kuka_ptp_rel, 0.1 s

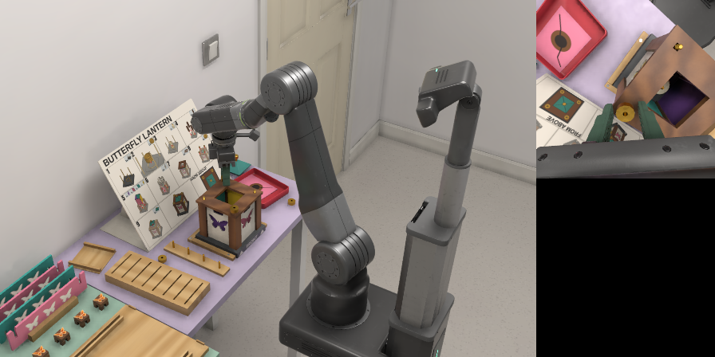R joints 12 33 85 0 62 127, 523 -167 162, 0 0 -100, -66 75 0, 34. Torso joints 489. Base. Camera -444 1200 1378, 42 -69 -59, -85 -52 1

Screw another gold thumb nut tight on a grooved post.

PTP_REL {A1 -0.06, A2 -0.06, A3 0.12, A4 -0.14, A5 -0.18, A6 -11.89}
